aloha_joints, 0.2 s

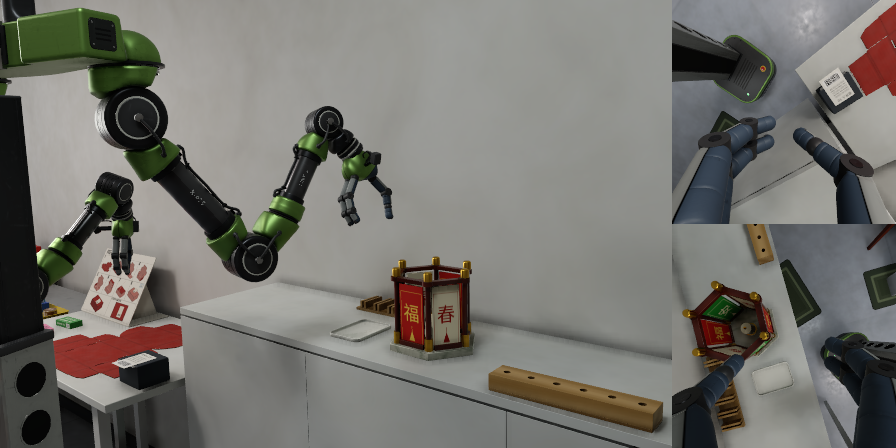R joints 34 32 120 -11 -108 159, 464 -561 323, -15 -29 -94, -88 47 0, 88, tips 0 -53 145, 12 52 147, -12 52 147. L joints -13 2 132 -24 -106 -151, 437 178 160, -9 -2 -100, 87 49 -9, 19, tips 0 19 145, 12 -18 147, -12 -18 146. Torso joints 811. Base. Camera -868 -1120 509, 89 43 -14, 43 -90 -3
[-0.224, 0.026, 2.311, -0.424, -1.846, -2.635, 0.15, 0.000, 0.019, 0.145, 0.012, -0.018, 0.147, -0.012, -0.018, 0.146, 0.599, 0.553, 2.088, -0.189, -1.888, 2.777, 0.70, 0.000, -0.053, 0.145, 0.012, 0.052, 0.147, -0.012, 0.052, 0.147, 0.811, 0.000, 0.000, 0.000]

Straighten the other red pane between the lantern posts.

done
